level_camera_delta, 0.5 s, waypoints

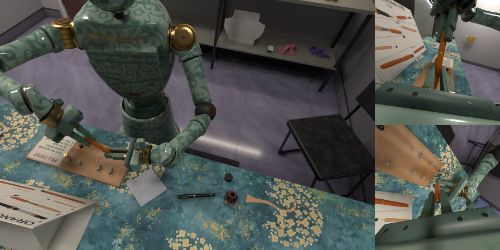R -309 627 418, 57 82 -8, 69 -42 59, 14. L -258 697 411, -99 9 9, 10 2 100, 13. Base. Camera 1563, 2 79 61, 100 -3 0

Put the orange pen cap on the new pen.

R499500500500500500514 L500501500500500500488 B500500500
